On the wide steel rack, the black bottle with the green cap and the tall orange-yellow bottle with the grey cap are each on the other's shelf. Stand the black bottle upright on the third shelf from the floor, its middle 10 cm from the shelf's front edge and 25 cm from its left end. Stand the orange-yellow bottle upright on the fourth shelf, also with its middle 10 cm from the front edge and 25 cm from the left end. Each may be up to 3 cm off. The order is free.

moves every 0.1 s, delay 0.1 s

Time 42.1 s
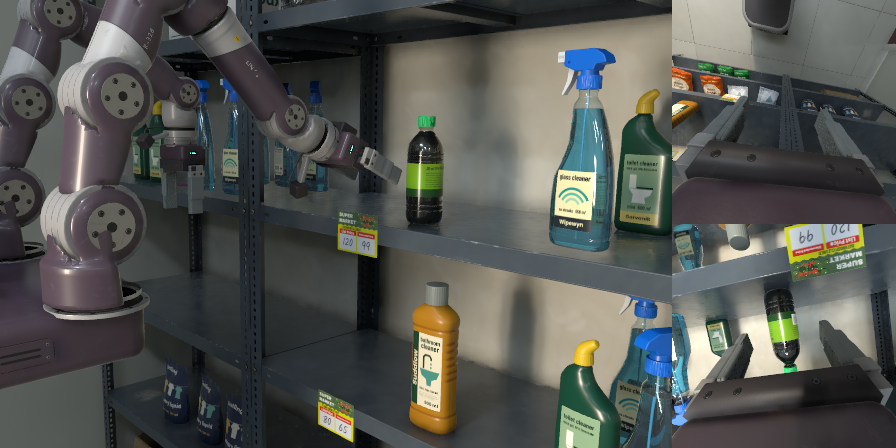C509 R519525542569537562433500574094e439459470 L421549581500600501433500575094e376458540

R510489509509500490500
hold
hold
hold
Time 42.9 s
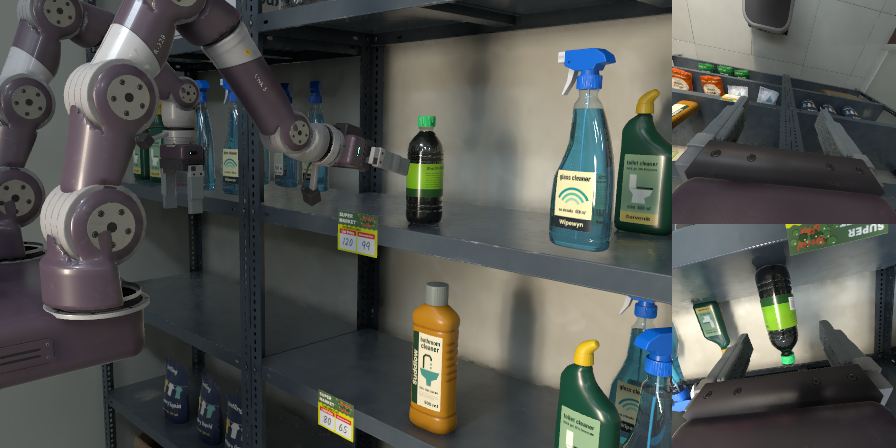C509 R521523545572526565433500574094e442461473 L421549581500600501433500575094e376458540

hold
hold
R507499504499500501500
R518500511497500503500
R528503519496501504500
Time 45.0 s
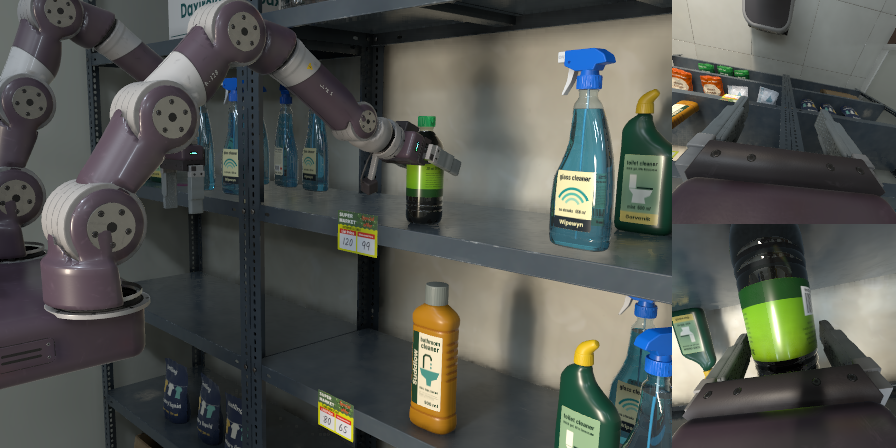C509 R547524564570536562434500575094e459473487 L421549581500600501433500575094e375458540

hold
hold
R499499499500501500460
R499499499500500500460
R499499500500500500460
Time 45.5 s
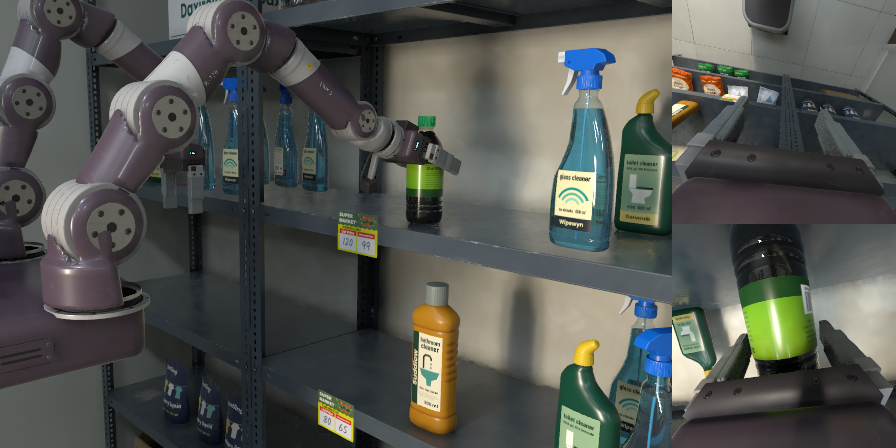C509 R547524564570536561434500576072e459473487 L421548581500600501433500575094e375458540

R499500499500500500490
R498496498500500500490
R497490497501500500490
R497487497501500500490
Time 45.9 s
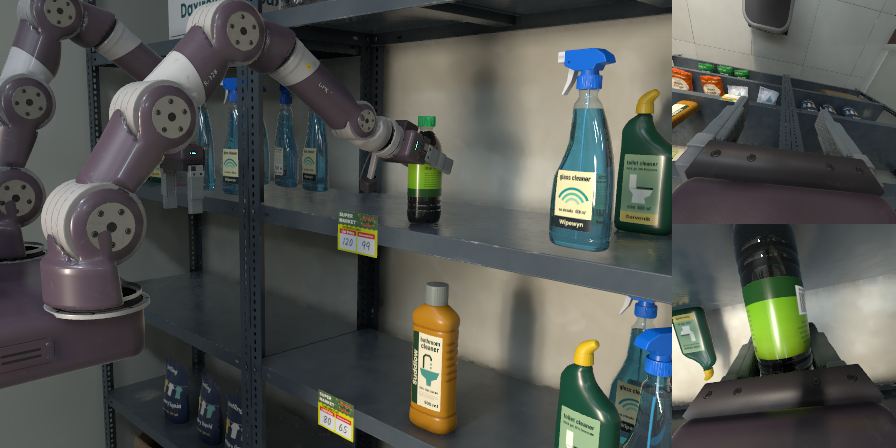C509 R547524564570537561434500575060e458472486 L421549581500600501433500575094e375458540

R497489498501500499490
R497493498
hold
R499496499500500500500
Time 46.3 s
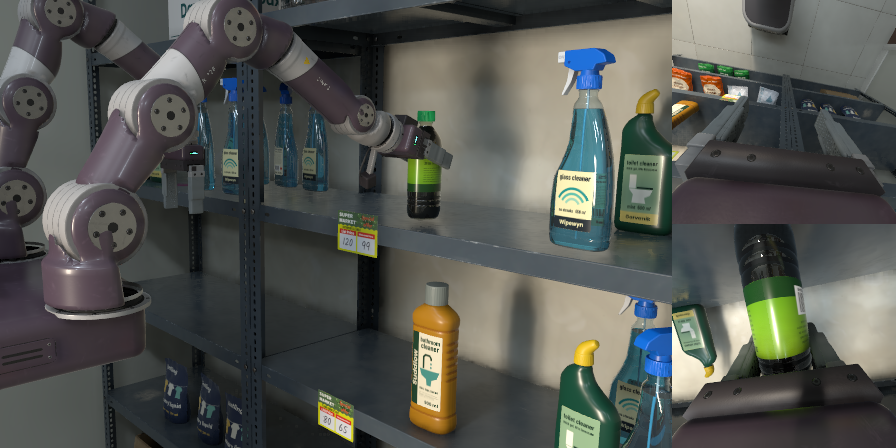C509 R546521563570535561434500575059e458471486 L421548581500600501433500575094e375458540

hold
hold
hold
hold
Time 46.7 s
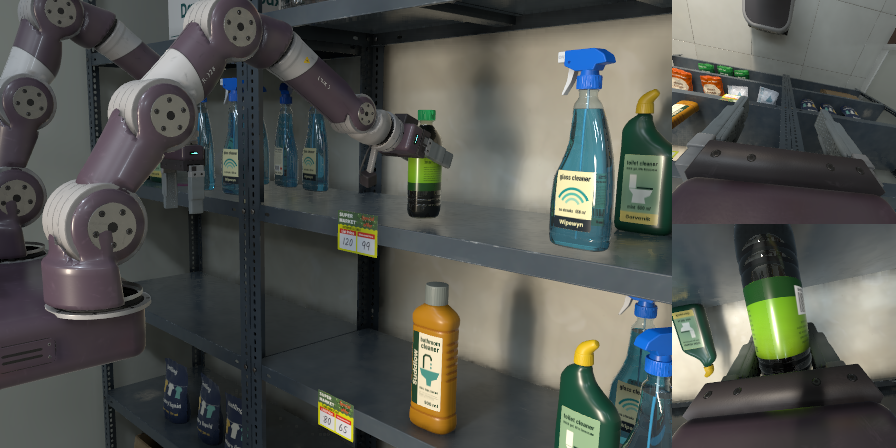C509 R547521563570536561434500575058e458471486 L421549581500600501433500575094e375458540

hold
hold
R497497499
hold
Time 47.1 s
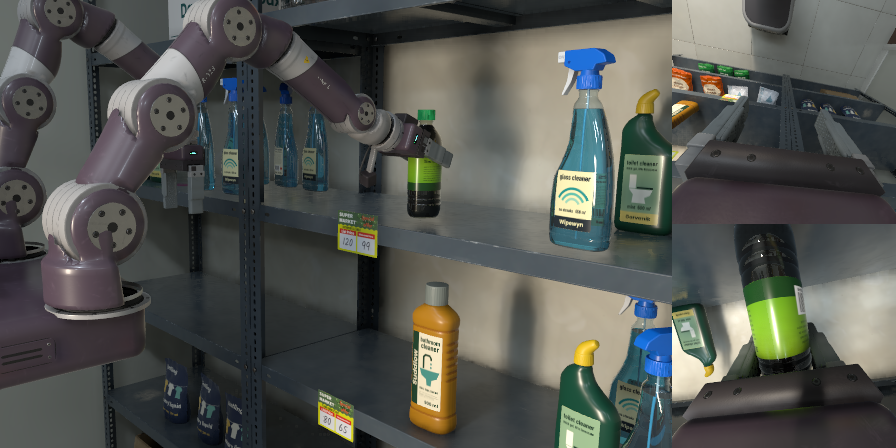C509 R547521563570536561434500575058e458471485 L421549581500600501433500575094e375458540

hold
hold
R491493493
R483489486
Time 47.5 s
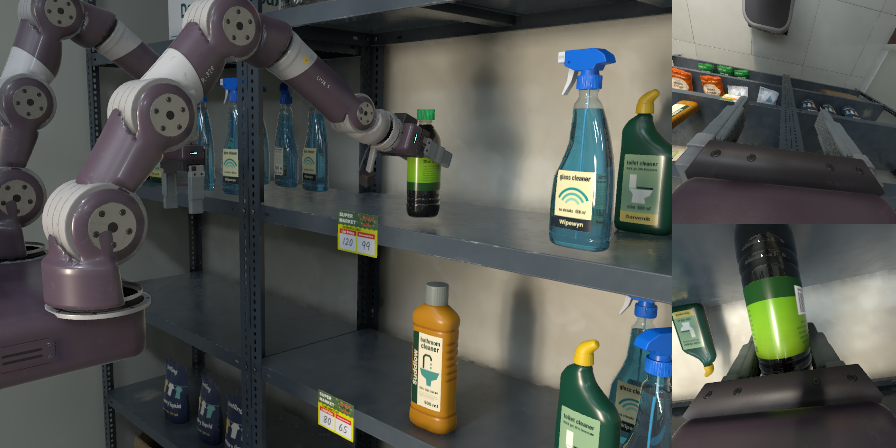C509 R546521563570536561434500575058e457470485 L421549581500600501433500575094e375458540

R473483477
R466482471
R460485466
R458493464
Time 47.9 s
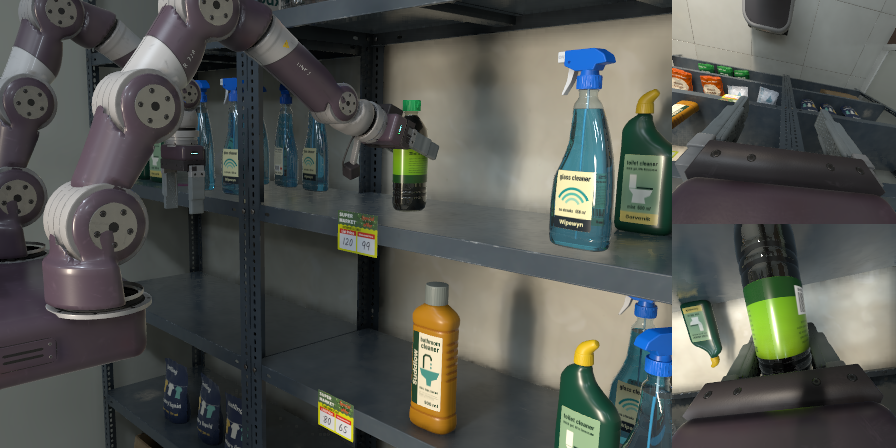C509 R535515553570535561434500575058e445462475 L421549581500600500433500575094e375458540

R460500467
R465506473
R468517483499498500500
R471529492499497500500
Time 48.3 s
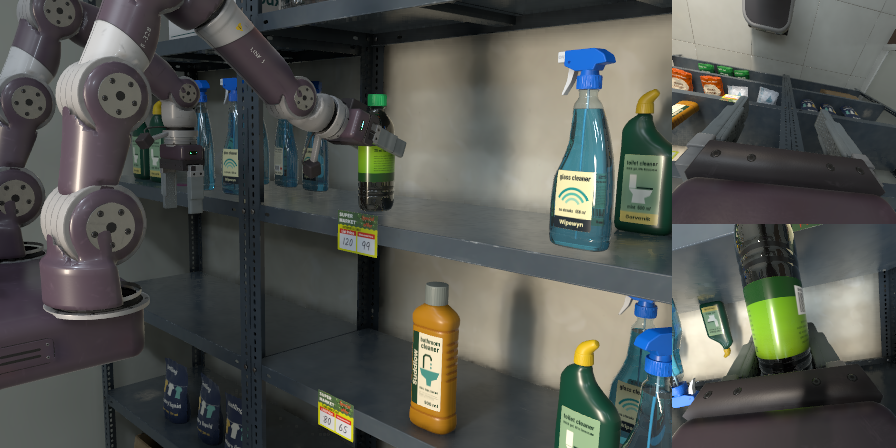C509 R519516541570535562434500575058e434458466 L421548581500600501433500575094e376458540

R473541501500496501500
R476548507500495501500
R479552512500494500500
R481552514499494500500
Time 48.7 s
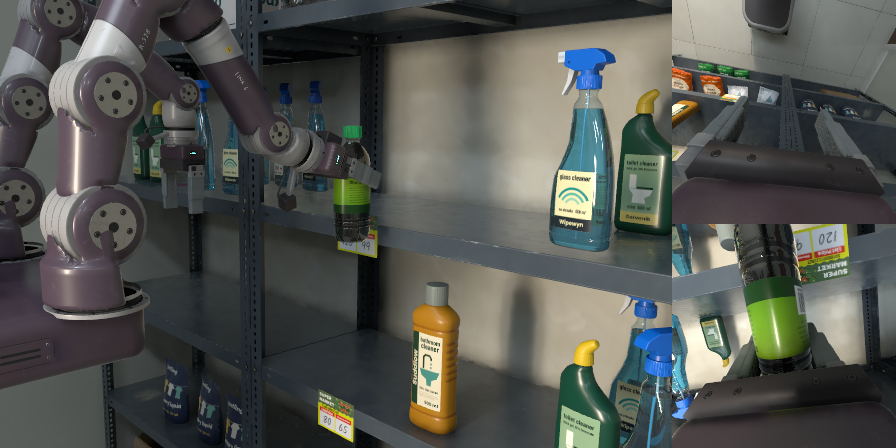C509 R510534542567535566430500571059e441462474 L421549581500600501433500575094e376458540

R482552515499494501500e528523538
R483551514500495501500e528528540
R483552514500495500500e526534541
R483553515499494500500e522540539
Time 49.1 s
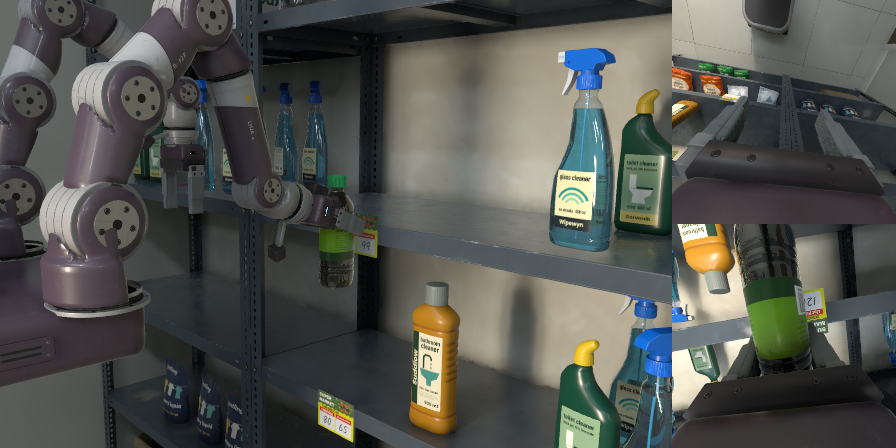C509 R503556549562535571425500566059e452474490 L421549581500600501433500575094e376458540

R483551515499494500500e518542537
R483552515500495501500e516545536
R484552516500495500500
R486552518499495500500
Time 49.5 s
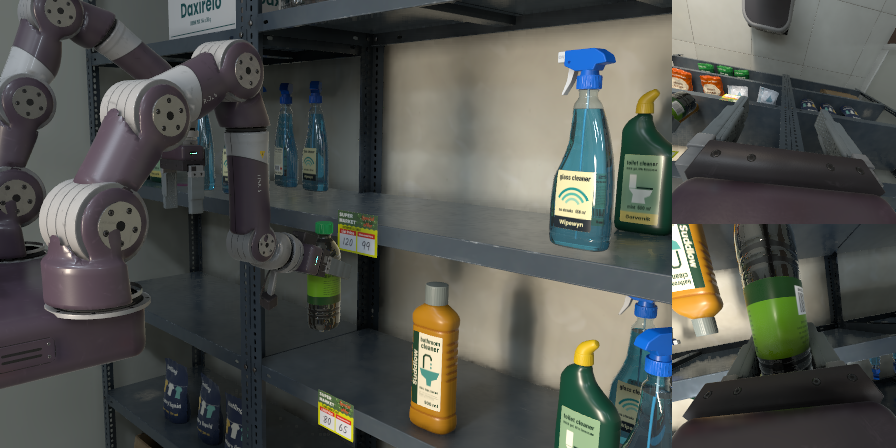C509 R497579556556535575420500560058e459493506 L421549581500600501433500575094e375459540

R490549521499495500500
R494548525499495501500
R501542531500496501500
R509534536
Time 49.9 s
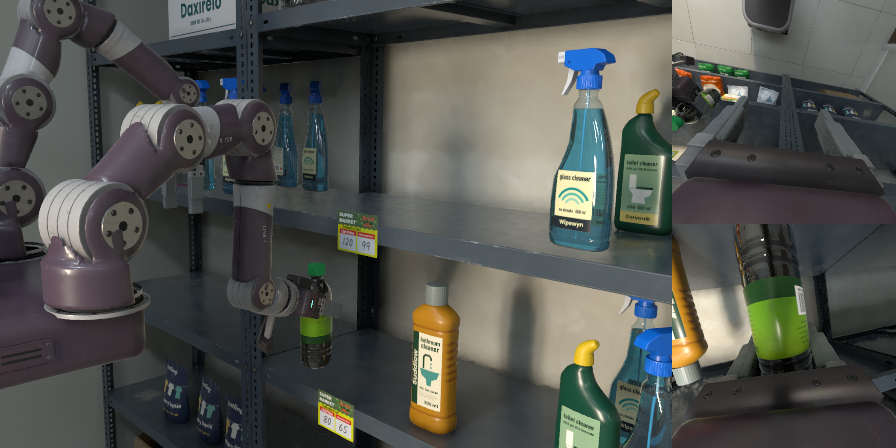C509 R494600566551535579416500554058e461513516 L421549581500600501433500575094e375458540

R518523540499499500500
R524516543
R527511544
R528511544
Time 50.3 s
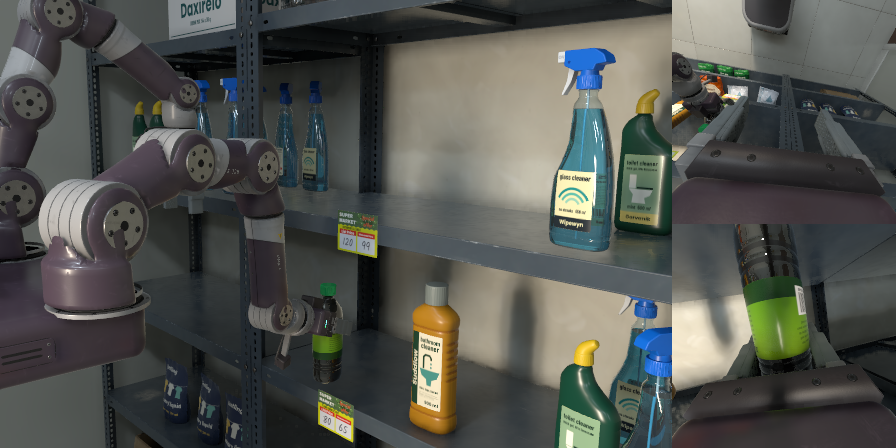C509 R502611584550535579415500553058e462526520 L421549581500600501433500575094e375458540

R525510539
R522510533
R515507523
R509503514
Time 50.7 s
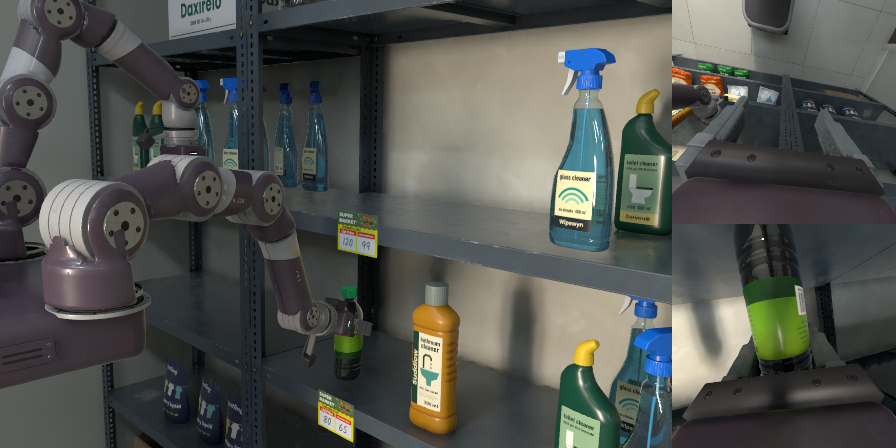C509 R513617600550536579415500553058e463539521 L421549581500600501433500575094e375458540

R504498506
hold
hold
hold
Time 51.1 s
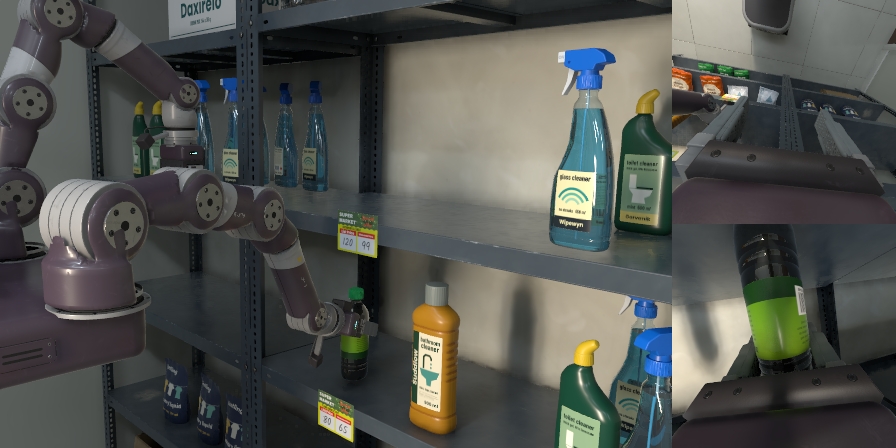C509 R514617603550536579415500553058e463541521 L421549581500600501433500575094e375458540

hold
hold
R500498499
R501498499
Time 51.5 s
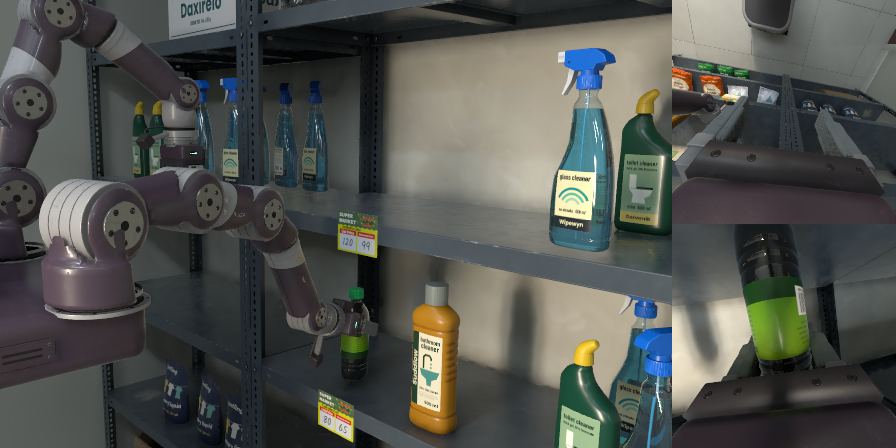C509 R514617603550536579415500553058e463541521 L421549581500600500433500575094e375458540

hold
hold
hold
R499498498
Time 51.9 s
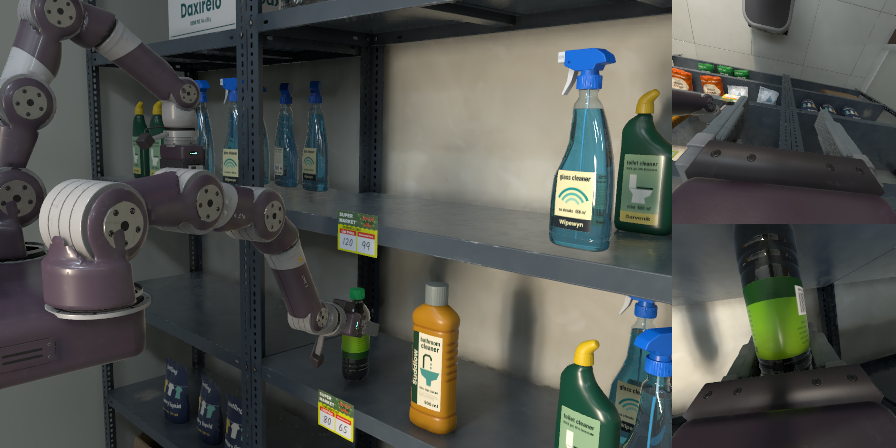C509 R515618603550536579415500553058e463542521 L421549581500600500433500575094e375458540

R499501498
R499503499
R499504499
R499503499
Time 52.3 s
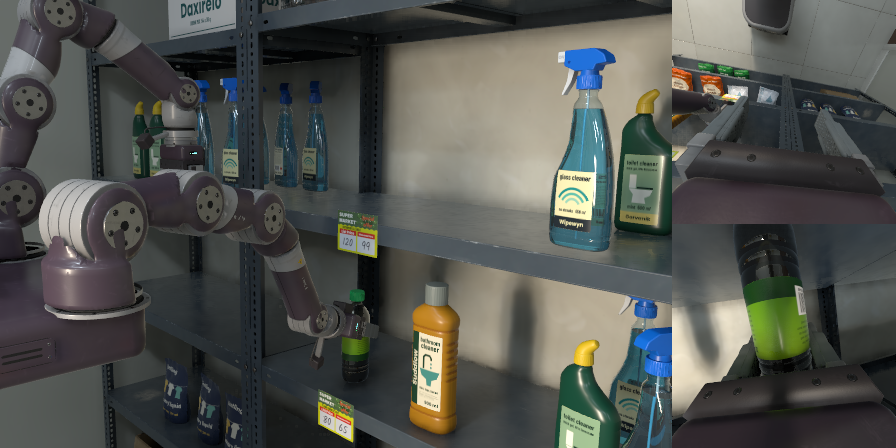C509 R515619603550536579415500553058e463544521 L421549581500600501433500575094e375458540

R499504498
R499503498
R499498498
hold
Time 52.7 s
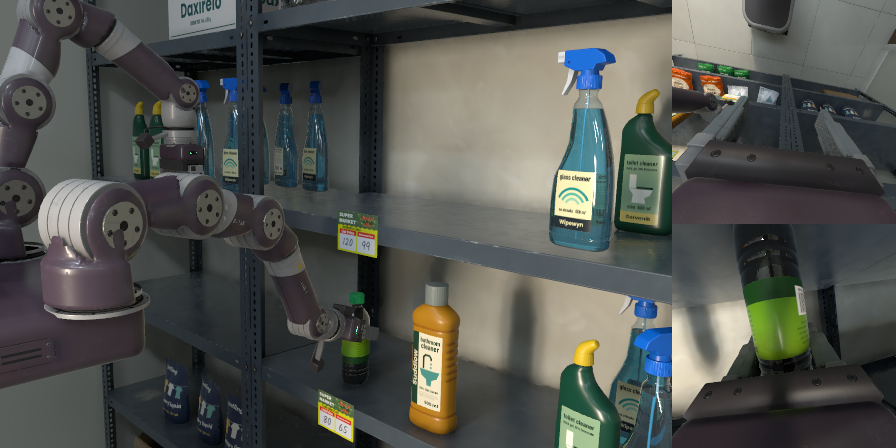C509 R515620603550535579415501553058e463545521 L421548581500600501433500575094e375458540

hold
hold
hold
hold
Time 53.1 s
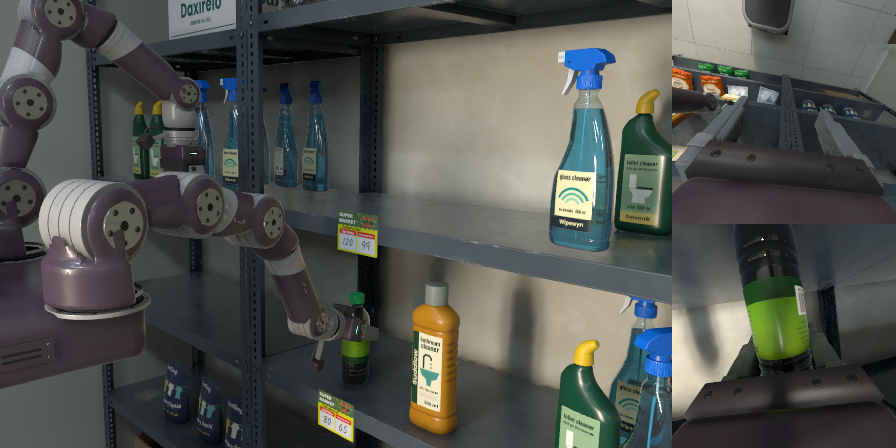C509 R515620603550536579415500553058e463544521 L421549581500600500433500575094e375458540

R500498499500500500536
hold
hold
hold
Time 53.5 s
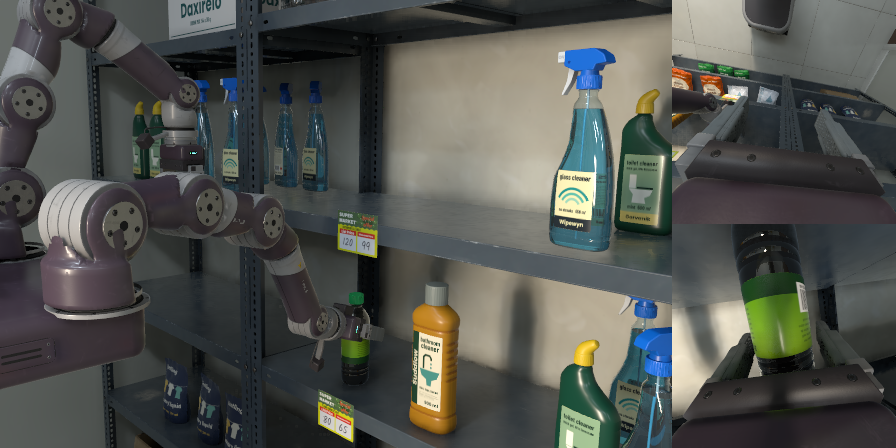C509 R515620603550536579415500553094e463544521 L421549581500600501433500575094e375458540

R499500499
hold
hold
R498499497
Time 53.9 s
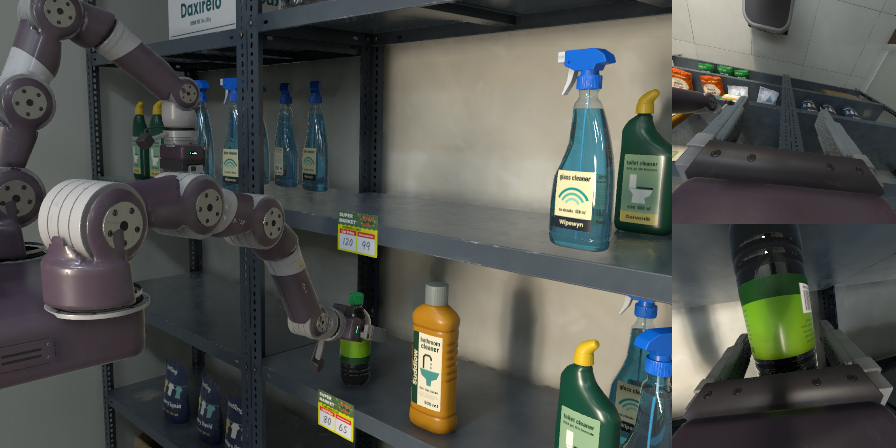C509 R515620603550536579415500553094e463545521 L421549581500600501433500575094e375458540

R493498489
R487496479
R481496469
R477495461
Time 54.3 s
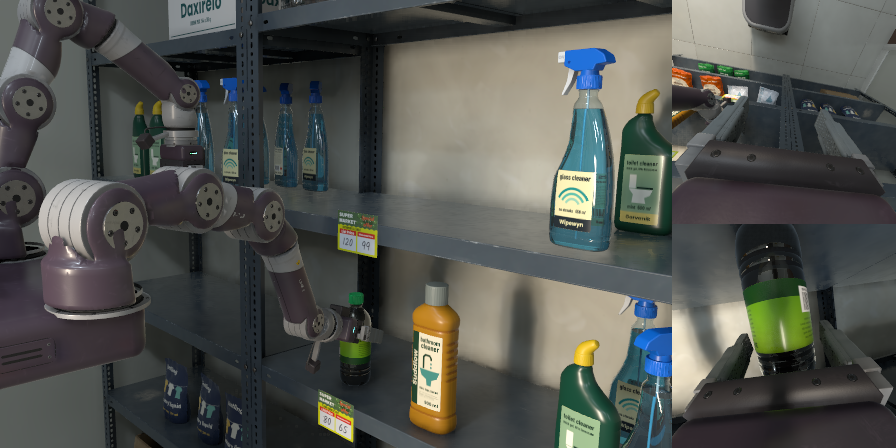C509 R511619598550536579415500553094e463538521 L421549581500600500433500575094e375458540

R475494455
R477492453500501500500
R485488451501503500500
R493485449501504500500
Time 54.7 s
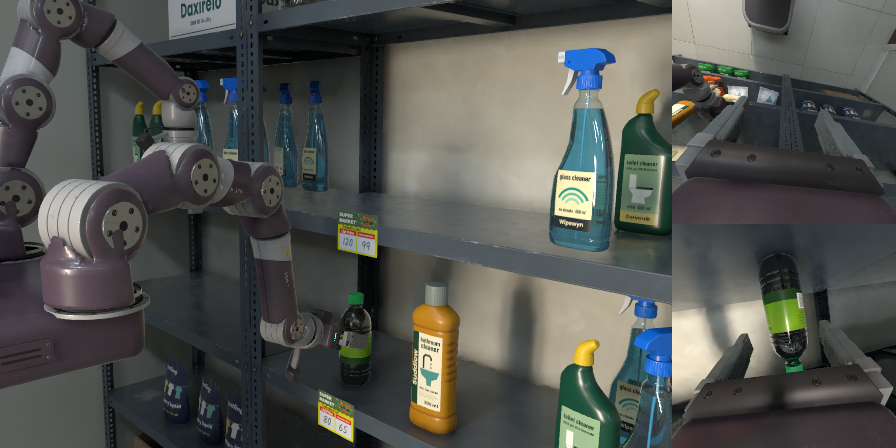C509 R501616577551536578416500555094e463528518 L421549581500600500433500575094e375459540

R503480450504503497500
R512477454507502495500
R522473457509503494500
R528472460510503493500
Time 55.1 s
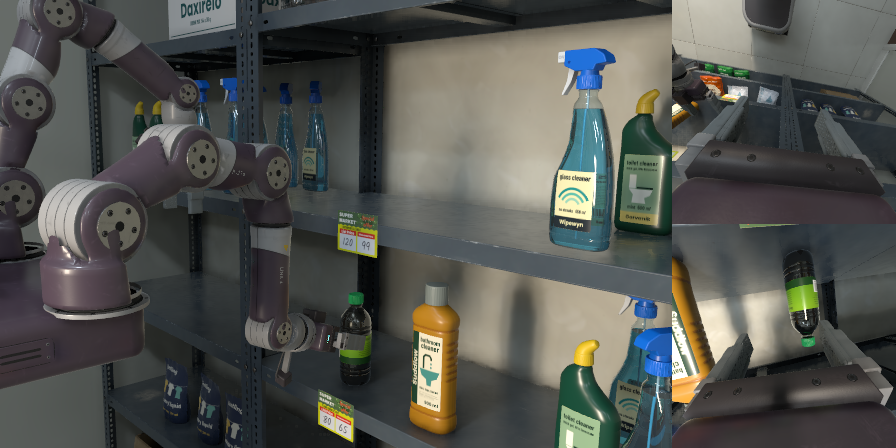C509 R504608560555529578418500557094e471522509 L421549581500600500433500575094e375459540

R531471463509504493500
R532472463508504494500
R533471464508505494500
R532471463508505494500
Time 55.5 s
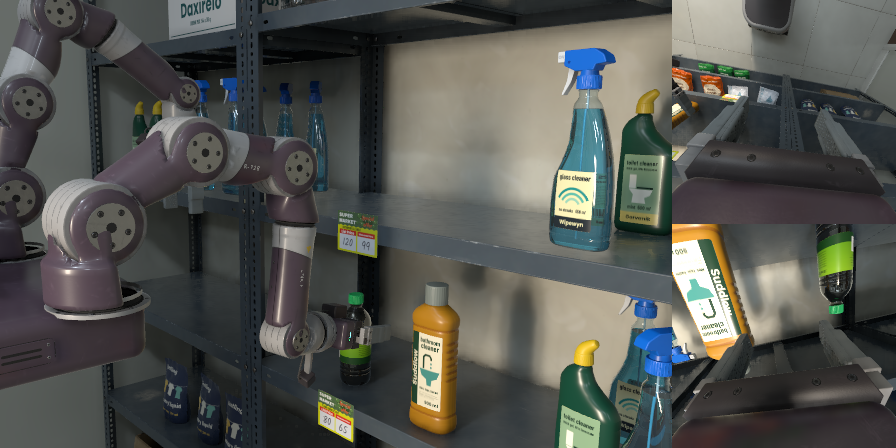C509 R517597545561515578421500562094e481519496 L421549581500600500433500575094e375459540

R530472466508505494500
R526476469506504495500
R521481476505503496500
R514486483504502497500
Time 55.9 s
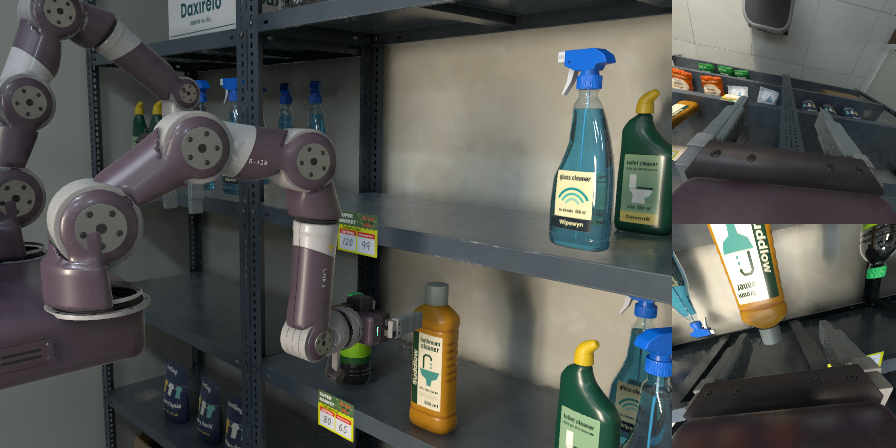C509 R529586531566503575425500566094e487516484 L421548581500600501433500575094e375459540

R506493492502502498500
R501497497
hold
hold
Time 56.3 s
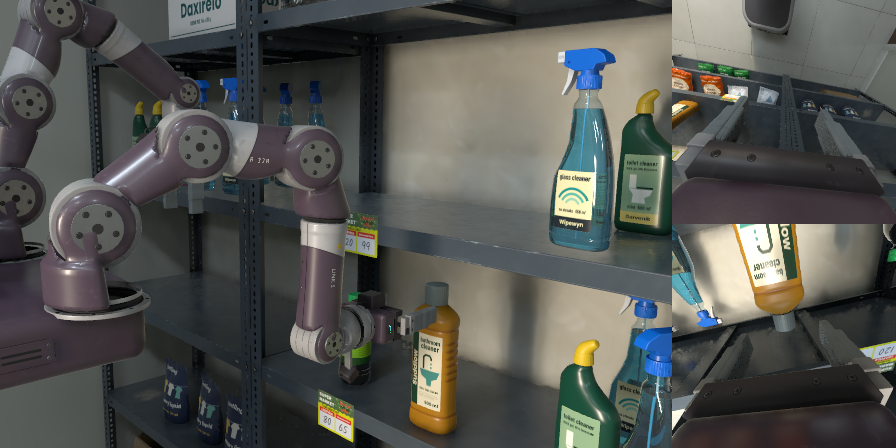C509 R532584528568500574426500568094e487516483 L421549581500600501433500575094e375459540

hold
hold
R498499500
hold
hold
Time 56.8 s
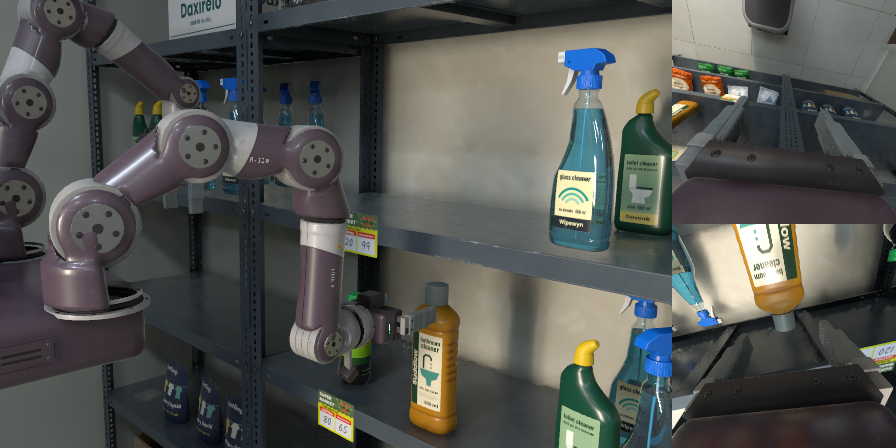C509 R532584529568500574426499568094e487516483 L421548581500600501433500575094e375459540

hold
R508496508503500497500
R518492518507500494500
R526490527509500492500
R530490531509500492500
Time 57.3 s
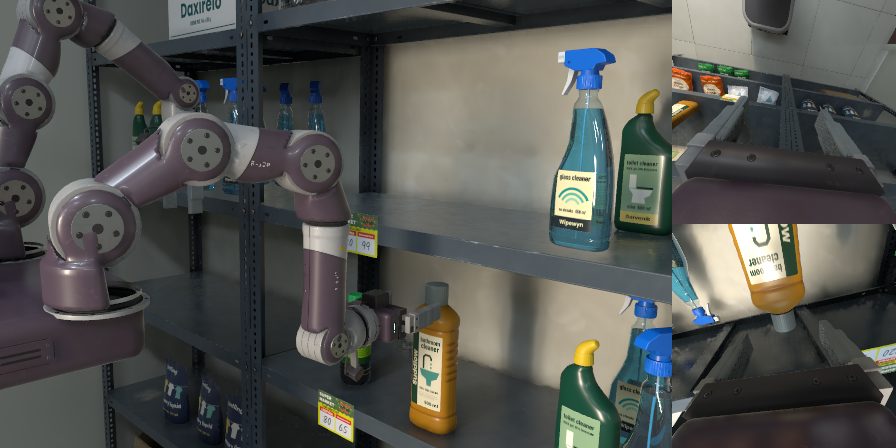C509 R537582533567492573426499568094e488520486 L421548581500600501433500575094e375459540

R529493531505500494500
R526496527
R519497520
R512498513
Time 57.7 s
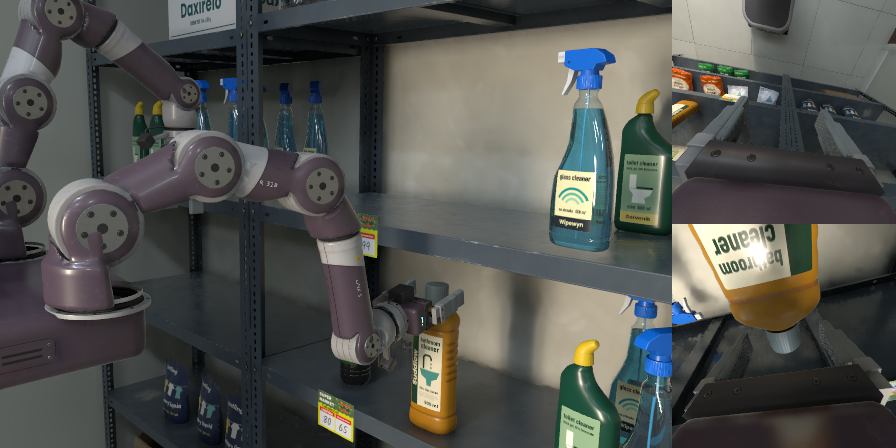C509 R549580546566482573426500567094e488527491 L421549581500600501433500575094e375458540

R505499507
hold
hold
hold
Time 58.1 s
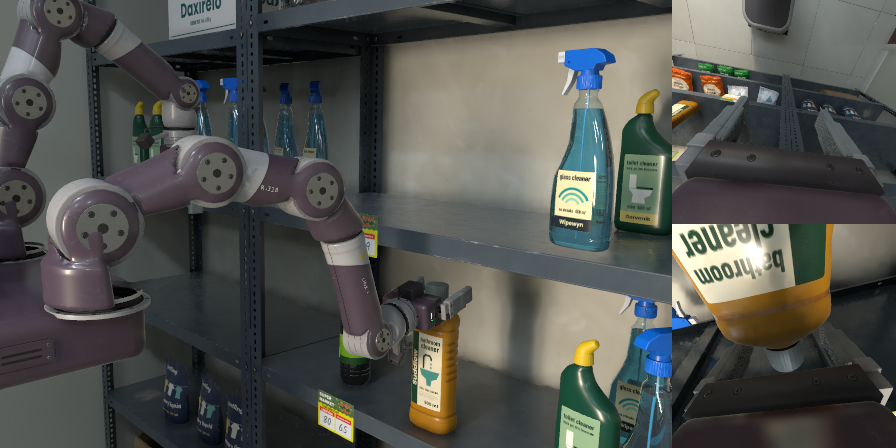C509 R551580549566483573426500567094e488527492 L421548581500600501433500575094e375458540

R499499499501500500460
R499499499501500500460
R499499500500500500460
hold
hold
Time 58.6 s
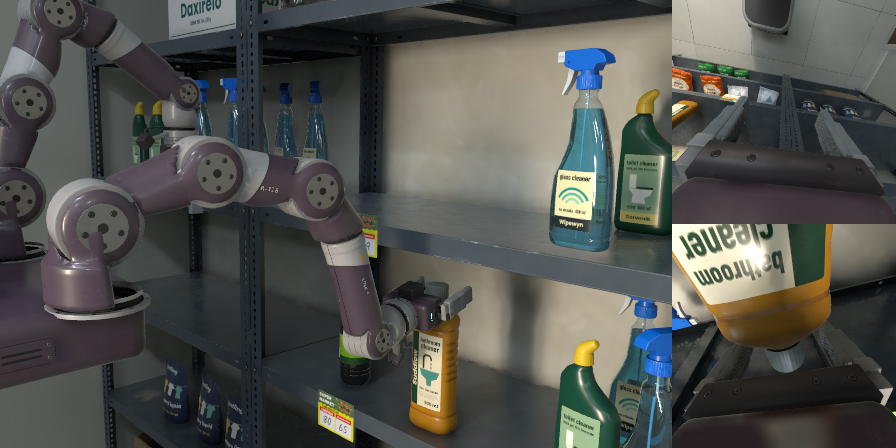C509 R551580549566483573426500567094e488528492 L421548581500600501433500575094e375458540

hold
R499499499500500500460
R499499499500500500460
R499499499500500500490
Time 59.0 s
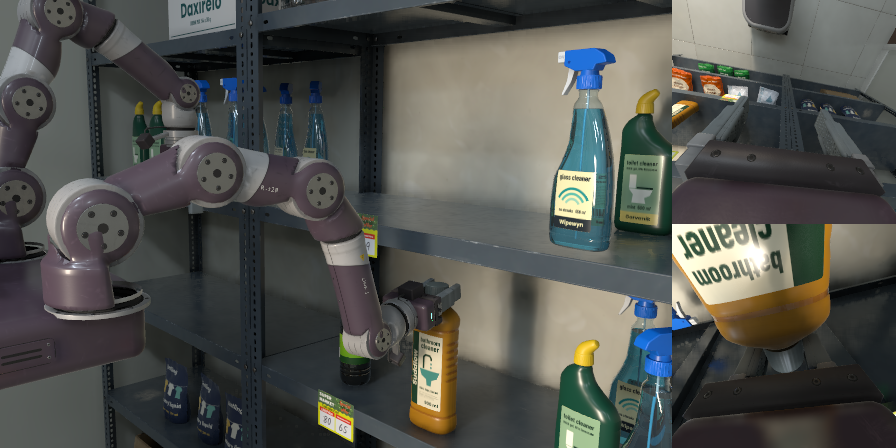C509 R551580549566483573426500567046e488528492 L421549581500600501433500575094e375458540

R499499499500500500490
R499495498500500500490
R498489497
R498486497
R498487499
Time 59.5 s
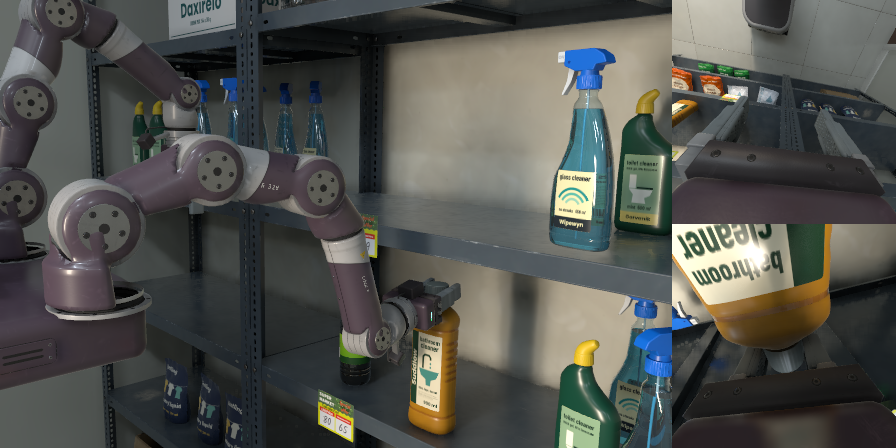C509 R551579548567484573426499567046e488525491 L422549581500600501433500575094e375458540

R498491500
hold
hold
hold
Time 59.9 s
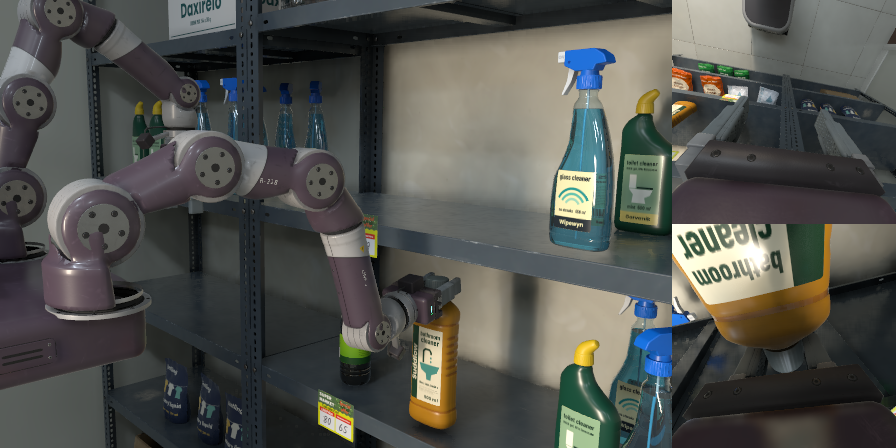C509 R551577548566483573426500567046e487524491 L421548581500600501433500575094e375458540

hold
R498496500
hold
hold
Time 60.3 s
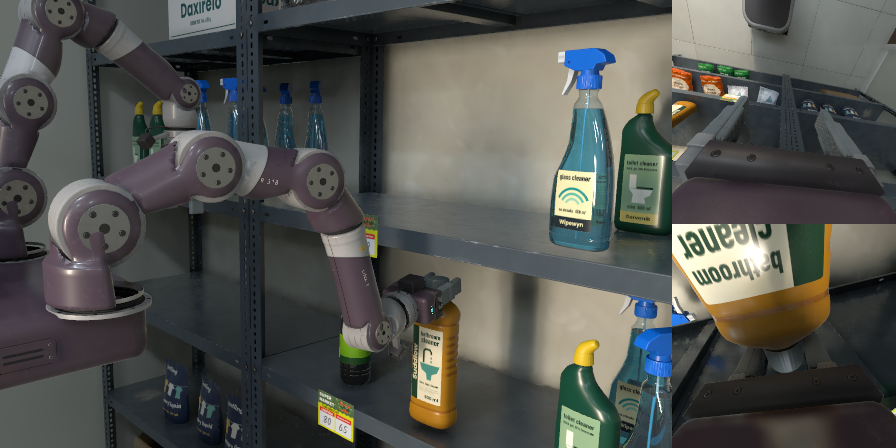C509 R551577548566483573426500567046e487524491 L421549581500600501433500575094e375458540

hold
R491494492
R483492484
R474492474
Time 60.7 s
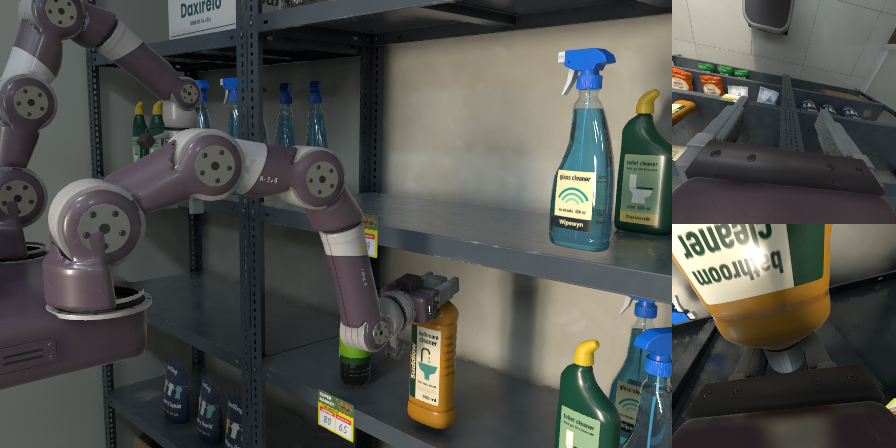C509 R547576544567483573426500567046e487521490 L421549581500600501433500575094e375458540

R468493467e503488488 Le502501502
R465495462
R465494463
R467489472501499499500
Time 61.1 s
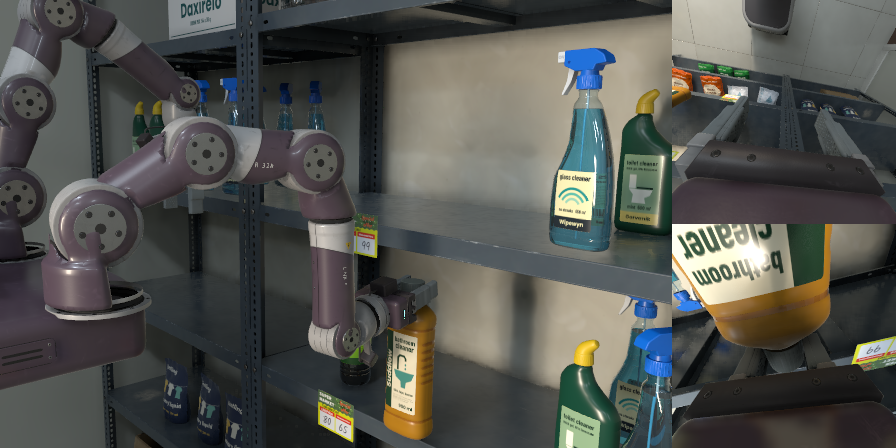C509 R535575530567484573426500568046e488516484 L421548581500600501433500575094e375458540

R469482482501498499500
R470469495501497499500
R470459504
R472451513501500499500
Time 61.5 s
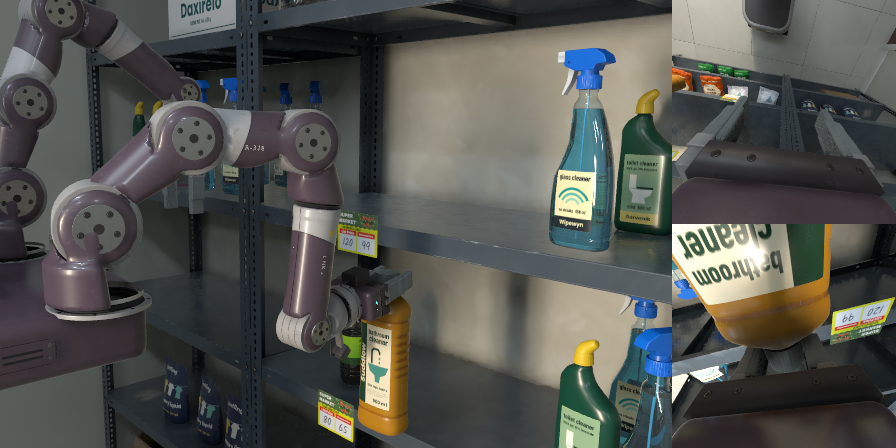C509 R523565527565484574425500566046e483505482 L421548581500600501433500575094e375458540

R474448518501502499500
R476447521
R477447522
R479448522
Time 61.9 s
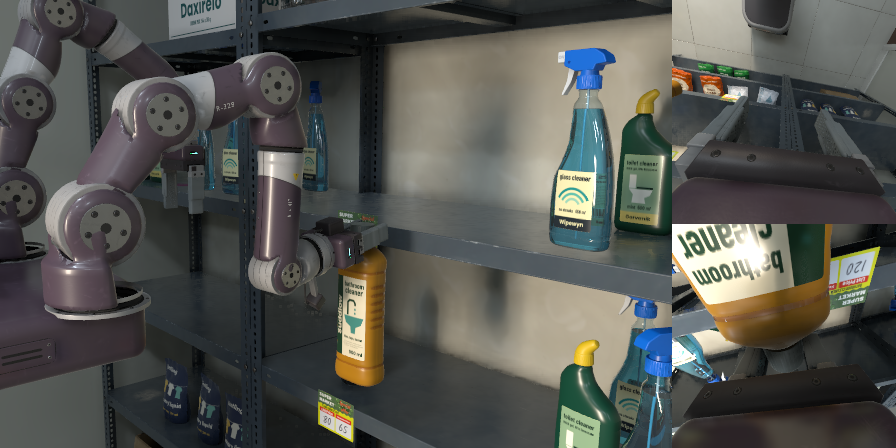C509 R512542536567483573426499567046e467486487 L421549581500600501433500575094e375459540

R479449521
R479447521
R479448521
R479448521
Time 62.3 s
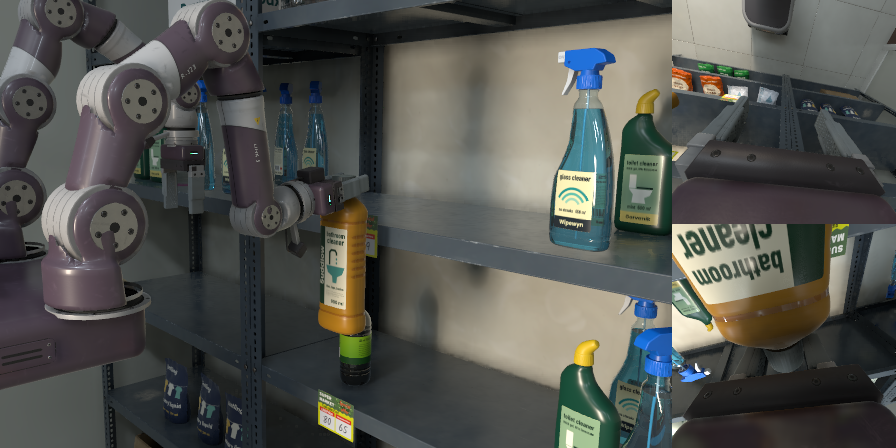C509 R504522545567483573426499567046e449470483 L421549581500600501433500575094e375459540

R478448521
R479448521
R479448521
R480448521
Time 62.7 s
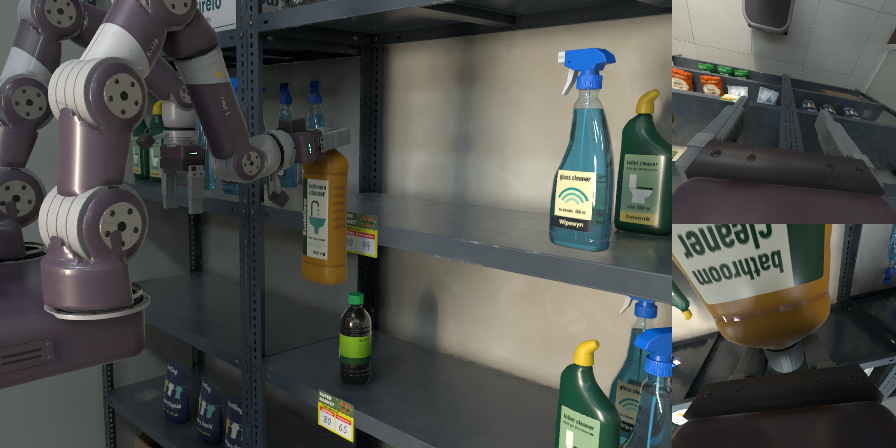C509 R497504553567483573426499568046e434461473 L421549581500600501433500575094e375459540

R480449521500500499500
R482449523500502499500
R484450525501503499500
R490454529501500499500
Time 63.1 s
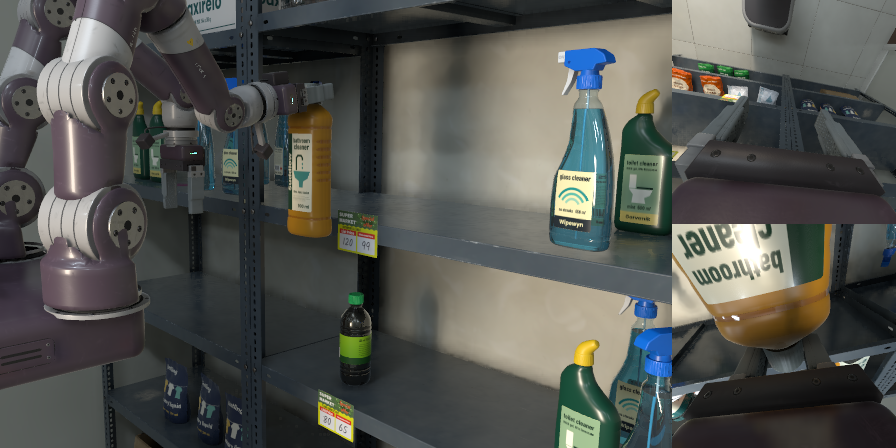C509 R490484563569483571428500570046e427457467 L421549581500600501433500575094e375459540

R497461532
R508474531500497499500
R517488529
R527498531
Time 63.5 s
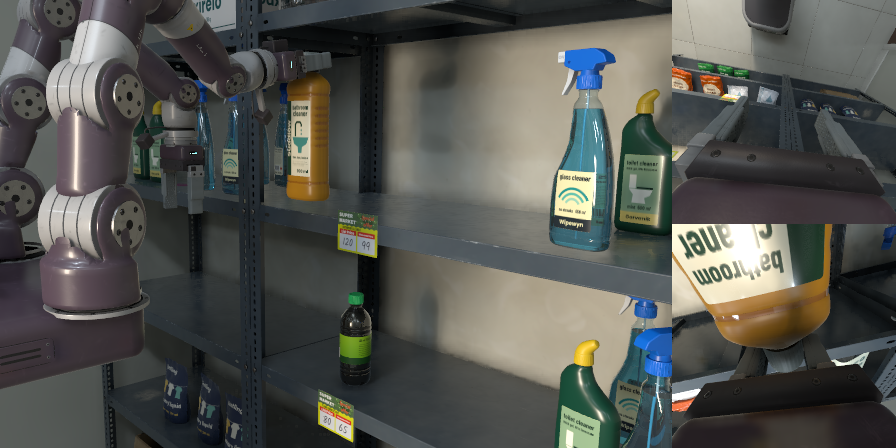C509 R492473577567483572426500568046e429458474 L421549581500600501433500575094e375459540

R533501535
R537506538
R537509538
R533513532
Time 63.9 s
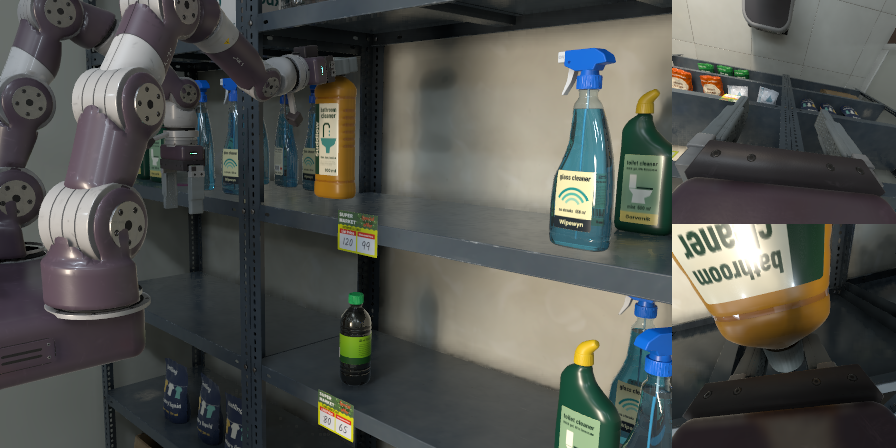C509 R507476593567483573426500568046e439466491 L421549581500600501433500575094e375459540

R526514525
R518511516
R511506509
R506501502501500500500
